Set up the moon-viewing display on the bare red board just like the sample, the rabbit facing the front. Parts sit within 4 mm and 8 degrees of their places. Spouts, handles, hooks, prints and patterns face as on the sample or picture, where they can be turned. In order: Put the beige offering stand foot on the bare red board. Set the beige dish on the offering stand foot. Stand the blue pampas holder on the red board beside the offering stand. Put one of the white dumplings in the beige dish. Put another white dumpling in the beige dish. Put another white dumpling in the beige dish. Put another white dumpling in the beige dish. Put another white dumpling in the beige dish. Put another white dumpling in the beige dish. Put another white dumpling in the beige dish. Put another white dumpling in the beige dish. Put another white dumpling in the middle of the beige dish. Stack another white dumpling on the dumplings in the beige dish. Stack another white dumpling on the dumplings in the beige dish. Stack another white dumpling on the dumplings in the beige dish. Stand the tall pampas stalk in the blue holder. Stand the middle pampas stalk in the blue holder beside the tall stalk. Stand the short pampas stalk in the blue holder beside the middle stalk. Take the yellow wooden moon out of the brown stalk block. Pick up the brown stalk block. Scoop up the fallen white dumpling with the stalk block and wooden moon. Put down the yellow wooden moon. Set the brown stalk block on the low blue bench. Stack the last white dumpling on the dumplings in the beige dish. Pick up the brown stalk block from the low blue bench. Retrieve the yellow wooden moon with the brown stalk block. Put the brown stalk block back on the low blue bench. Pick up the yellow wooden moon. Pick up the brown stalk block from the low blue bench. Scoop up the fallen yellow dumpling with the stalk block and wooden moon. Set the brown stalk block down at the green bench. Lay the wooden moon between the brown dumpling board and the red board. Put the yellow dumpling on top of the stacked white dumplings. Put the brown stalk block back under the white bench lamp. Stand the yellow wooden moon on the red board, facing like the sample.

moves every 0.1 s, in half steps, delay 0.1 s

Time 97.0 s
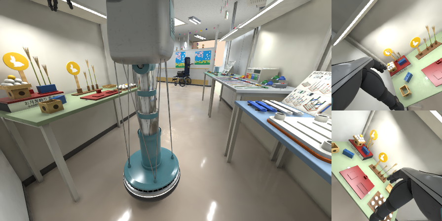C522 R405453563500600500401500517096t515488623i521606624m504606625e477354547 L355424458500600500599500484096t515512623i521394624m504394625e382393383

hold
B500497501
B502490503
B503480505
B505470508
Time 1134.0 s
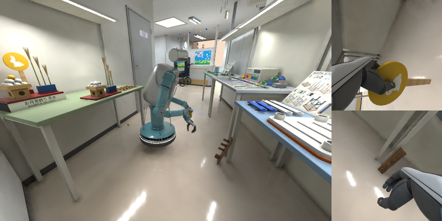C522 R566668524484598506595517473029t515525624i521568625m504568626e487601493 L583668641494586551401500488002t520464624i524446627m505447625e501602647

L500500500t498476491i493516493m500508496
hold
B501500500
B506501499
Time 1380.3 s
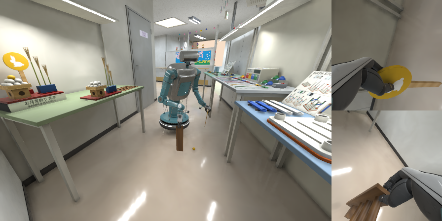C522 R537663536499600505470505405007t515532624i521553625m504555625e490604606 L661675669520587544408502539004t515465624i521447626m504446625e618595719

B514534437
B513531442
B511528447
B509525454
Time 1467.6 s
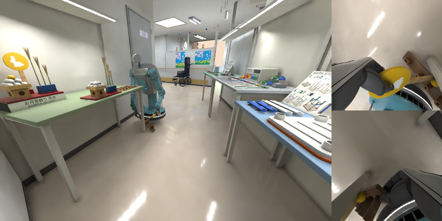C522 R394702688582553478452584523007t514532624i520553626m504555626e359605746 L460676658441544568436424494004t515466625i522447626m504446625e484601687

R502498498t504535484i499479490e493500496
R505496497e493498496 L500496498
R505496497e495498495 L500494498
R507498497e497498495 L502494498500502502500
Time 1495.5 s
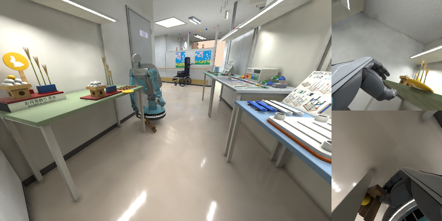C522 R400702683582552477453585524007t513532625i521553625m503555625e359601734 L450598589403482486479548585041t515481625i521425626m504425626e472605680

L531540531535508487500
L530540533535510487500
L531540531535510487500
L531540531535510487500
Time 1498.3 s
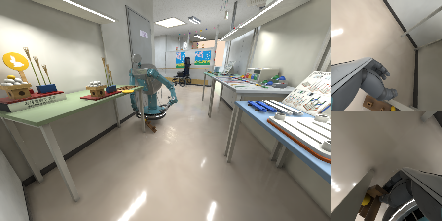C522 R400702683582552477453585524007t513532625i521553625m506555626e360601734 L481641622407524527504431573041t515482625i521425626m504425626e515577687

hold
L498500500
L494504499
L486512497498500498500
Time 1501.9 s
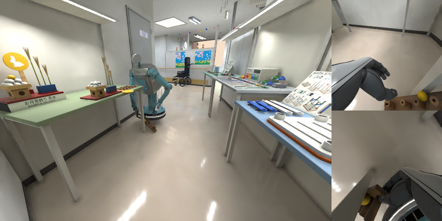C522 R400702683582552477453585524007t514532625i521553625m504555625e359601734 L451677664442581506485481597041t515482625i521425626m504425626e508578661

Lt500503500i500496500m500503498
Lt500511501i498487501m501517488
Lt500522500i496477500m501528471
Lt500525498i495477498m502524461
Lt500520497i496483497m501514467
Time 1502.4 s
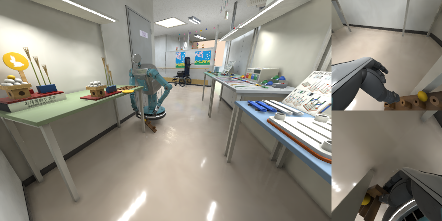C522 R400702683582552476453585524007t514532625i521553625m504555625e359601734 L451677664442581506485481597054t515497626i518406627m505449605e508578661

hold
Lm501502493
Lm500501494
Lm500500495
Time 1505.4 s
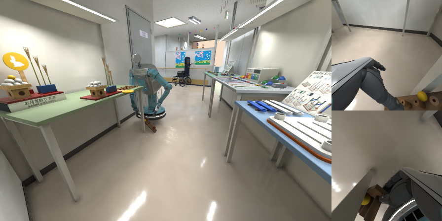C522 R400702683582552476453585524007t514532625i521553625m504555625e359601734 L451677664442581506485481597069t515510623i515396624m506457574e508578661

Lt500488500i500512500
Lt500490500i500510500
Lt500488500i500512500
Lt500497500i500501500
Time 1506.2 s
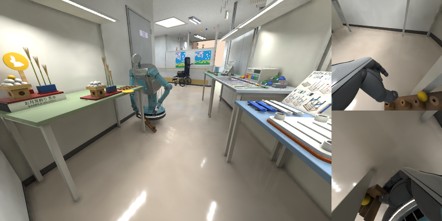C522 R400702683582552476453585524007t514532625i521553625m504555625e359601734 L451677664442581506485481597032t515486624i515422626m506456574e508578661

Lt500498500
Lt500493499i500508499m500501498
Lt500499500i500502500m500501500
Lt500495500i500505499m500500499
Lt500501500i500497500m500500501
Lt500501500
hold
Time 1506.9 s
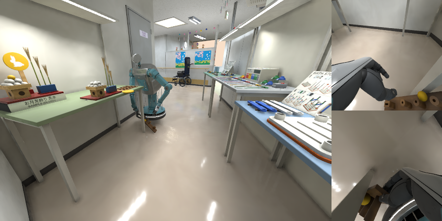C522 R400702683582552476453585524007t514532625i521553625m504555625e359601734 L451677664442581506485481597022t515480624i515428625m506457573e508578661

L498502500
L489508502
L479514504
L470520508
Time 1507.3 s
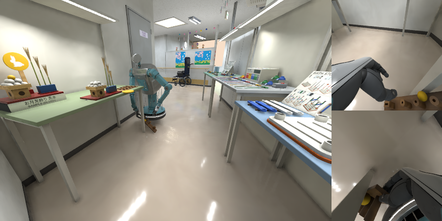C522 R400702683582552476453585524007t514532625i521553625m504555625e359601734 L450678664442581506485481597025t515482624i515425625m506457574e508579661

L466524507
L462526509
L464526509
L464526509
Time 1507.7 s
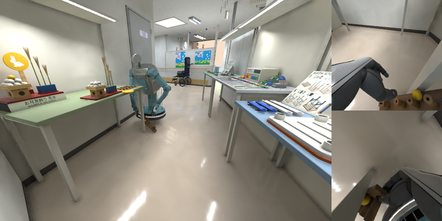C522 R400702683582552476453585524007t514532625i521553625m504555625e359601734 L443683666442581506485481597025t515482624i515425625m506457574e504585665

L464526509
L465526509
L468524508
L472522507
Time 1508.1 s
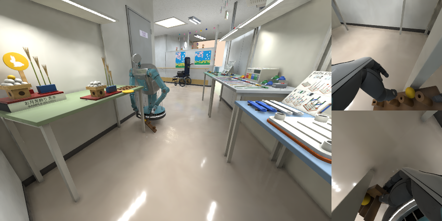C522 R400702683582552477453585524007t514532625i521553625m504555625e359601734 L435689668442581506485481597025t515482624i515425625m506457574e498591668

L476520505
L478518506
L478516506
L480516506
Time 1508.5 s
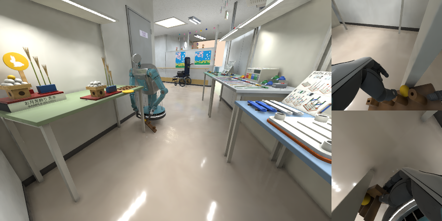C522 R400702683582552476453585524007t514532625i521553625m504555625e359601734 L430693669442581506485481597025t515482624i515425625m506457574e493595671

L483514505
Rt505535484i499480491
hold
hold
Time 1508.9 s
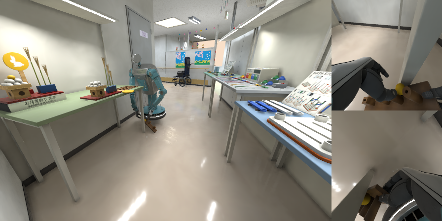C522 R400702683582552476453585524007t514532625i520553626m504555625e359601734 L426696670442581506485481597025t515482624i515425625m506457574e490597673

hold
L500500500
R500498500
L494506499500504500500e492502490
L490510500502510498500e486502487
L486514499503512496500
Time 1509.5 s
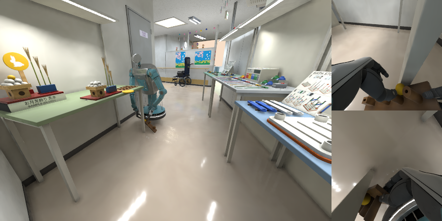C522 R400702683582552476453585524007t514532625i519553626m504555625e359601735 L426696670442581507486481597025t515482624i515425625m506457574e489597672

L485514501503512496500
L485516501
L487516502
L489516502
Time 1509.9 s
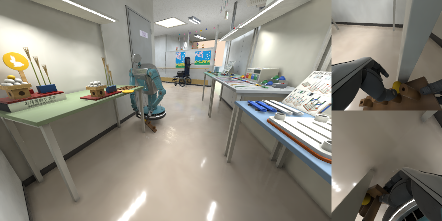C522 R400702683582552476453585524007t514532625i519553626m504555625e360601734 L423699670444582513493480598025t515482624i515425625m506457574e486598671

L489514502
L489514504
L491512502
hold
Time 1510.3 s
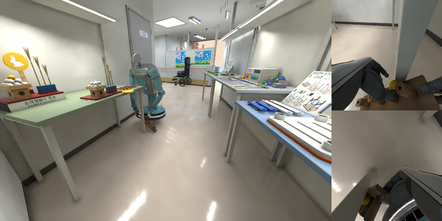C522 R400702683582552476453585524007t514532625i519553626m504555625e360601734 L421703671444582513493480598025t515482624i515425625m506457574e482600673

hold
L500500500
L500504500
L498506502500502500500
L496508501
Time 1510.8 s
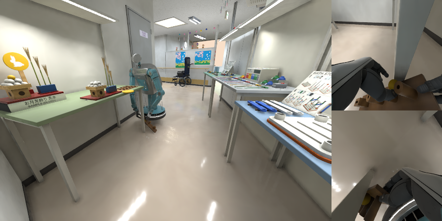C522 R400702683582552476453585524007t514532625i519553626m504555625e360601734 L420704671444582513492480598025t515482624i515425625m506457574e481601674

L494508501
L494508501
L494510501
L493510503
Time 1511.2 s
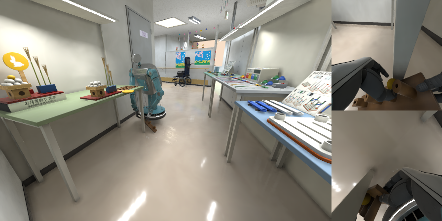C522 R400702683582552476453585524007t514532625i519553626m504555625e360601734 L419705671444582513493480598025t515482624i515425625m506457574e479602674

L493508503
L496508501
L496508501
L495506503
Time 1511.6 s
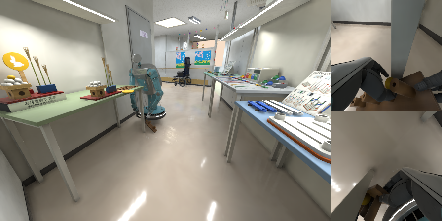C522 R400702683582552476453585524007t514532625i519553626m504555625e360601734 L418707671444582513493480598025t515482624i515425625m506457574e476603676

L496506501
hold
hold
hold
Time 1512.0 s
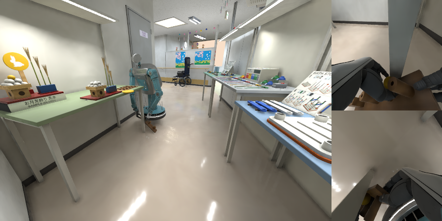C522 R400702683582552476453585524007t514532625i519553626m504555625e360601734 L417708672444582513493480598025t515482624i515425625m506457574e475604677

Lt500495500i500505500
Lt500489500i500510500
Lt500497500i500502500
Ri500479490 Lt500494499i500505499m500500498
L500500500t501491498i501509498m500500497
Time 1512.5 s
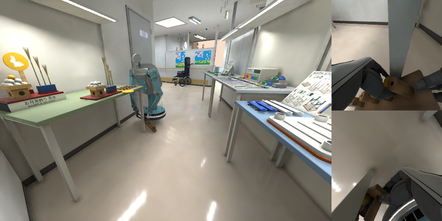C522 R400702683582552476453585524007t514532625i519553626m504555625e360601734 L417708672444582513493480598019t515478624i515429626m506457574e475603677

Lm500500497
Lt501490498i501510498m500500497
Lm500500497
Lm500500497
Lt501490498m500500497
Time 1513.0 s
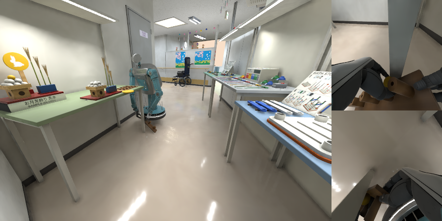C522 R400702683582552476453585524007t514532625i520553626m504555625e360601734 L417708672444582513493480598018t515476624i515430625m506457570e475604677

hold
Lm500500497
hold
Lm500500497
hold
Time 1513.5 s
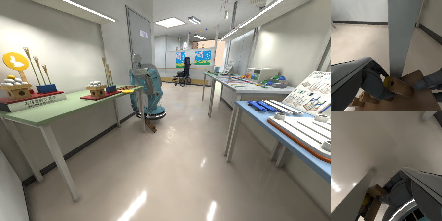C522 R400702683582552476453585524007t514532625i520553626m504555625e360601734 L417708672444582513493480598018t515476624i515430625m506457565e475604677

hold
L500496500m500499499
L502494500
L506492499
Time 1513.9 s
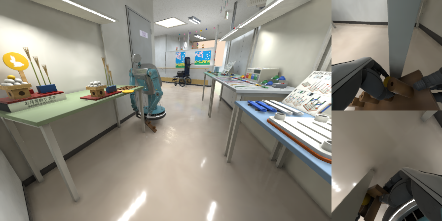C522 R400702683582552476453585524007t514532625i520553626m504555625e360601734 L417708672444582513493480598018t515476624i515430625m506456563e475603676

L506490499
L507490497
L506490499
L506492499
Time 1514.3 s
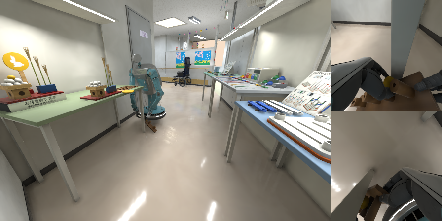C522 R400702683582552476453585524007t514532625i520553626m504555625e360601734 L418706672444582513493480598018t515476624i515430625m506456563e478602675

L504494499
hold
hold
hold
L504492499
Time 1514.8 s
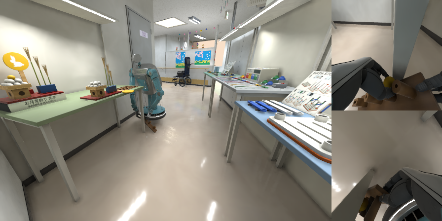C522 R400702683582552476453585524007t514532625i520553626m504555625e360601734 L419705671444582513493480598018t515476624i515430625m506456563e479602675

L509484498
L513482496
L515480497
L515480497
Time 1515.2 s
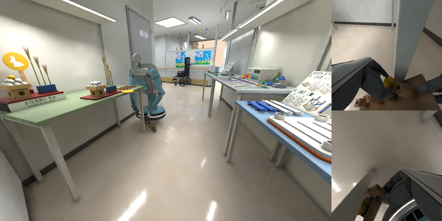C522 R400702683582552476453585524007t514532625i520553626m504555625e360601734 L420702671444582513493480598018t515476624i515430625m506456563e482600673

L515480497e520488482
L515480497
L515478495
L522476494
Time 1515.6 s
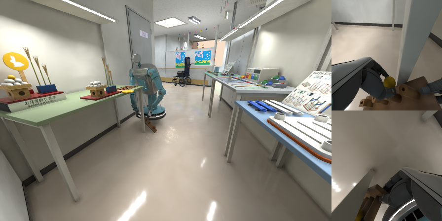C522 R400702683582552476453585524007t514532625i520553626m504555625e359601734 L424698670444582513493480598018t515476624i515430625m506456563e487598670

L528474491
L535472491
L539470487
L546466485
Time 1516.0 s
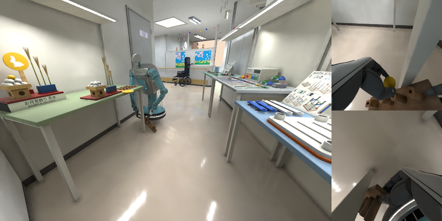C522 R400702683582552476453585524007t514532625i520553626m504555625e359601734 L429693669444582513493480598018t515476624i515430625m506456563e494593667

L552466484
L561470482
L567474479
L570474477
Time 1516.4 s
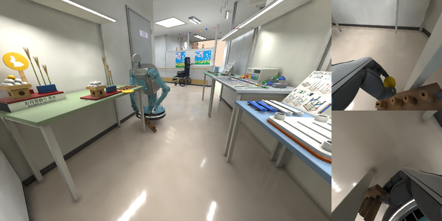C522 R400702683582552476453585524007t514532625i520553626m504555625e359601734 L440686665444582513493480598018t515476624i515430625m506456563e502585663

L570476475
L570476477
L568478477
L555482482e513468478
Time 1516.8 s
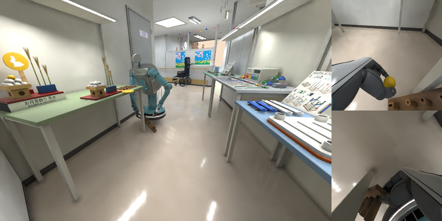C522 R400702683582552476453585524007t514532625i520553626m504555625e359601734 L455680660444582513493480598018t515476624i515430625m506456563e509576658

L537488487t500490498m500499500
L520494494
hold
hold
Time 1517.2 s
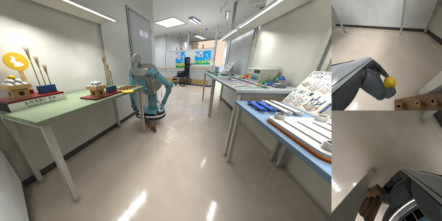C522 R400702683582552476453585524007t514532625i520553626m504555625e359601734 L464678658444582513493480598018t515476624i515430625m506455563e511571655

hold
R498494500500500500500
R494488499502500502500
R490480500503498507500
